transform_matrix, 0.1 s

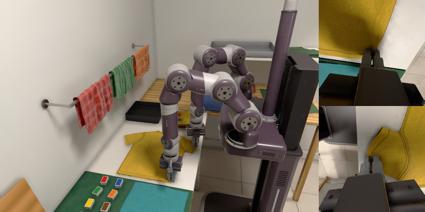R 271 -17 774, 0 0 -100, 97 25 0, 9. L 343 258 774, 0 0 -100, -100 0 0, 8. Base. Camera 156 988 1565, 26 -84 -48, -96 -27 -5
right matrix: -0.253 0.968 0.000 0.271 0.968 0.253 0.000 -0.017 0.001 0.000 -1.000 0.774; gripper: 0.009
left matrix: -0.002 -1.000 0.000 0.343 -1.000 0.002 0.000 0.258 0.000 0.000 -1.000 0.774; gripper: 0.008
base: 0.000 0.000 0.000

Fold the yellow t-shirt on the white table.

right matrix: -0.252 0.968 -0.003 0.270 0.968 0.252 -0.005 -0.017 -0.004 -0.004 -1.000 0.773
left matrix: -0.001 -1.000 -0.009 0.342 -1.000 0.001 -0.005 0.258 0.005 0.009 -1.000 0.772; gripper: 0.009
